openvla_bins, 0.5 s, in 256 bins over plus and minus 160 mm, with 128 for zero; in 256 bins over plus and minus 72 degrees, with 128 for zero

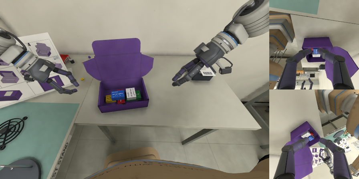R 155 -34 365, -58 60 55, -33 45 -83, 29, tips 0 -23 146, 0 23 146. L -259 -9 423, 48 49 73, -15 -77 62, 15, tips 0 17 145, 0 -14 145. Base. Head -9 50. Camera 1273, 0 -63 -77

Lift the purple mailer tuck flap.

127 86 156 94 143 184 60 128 128 128 128 128 128 122 114 130 129 133 124 48 128 128 128 128 128 128 128 128 128 128 128
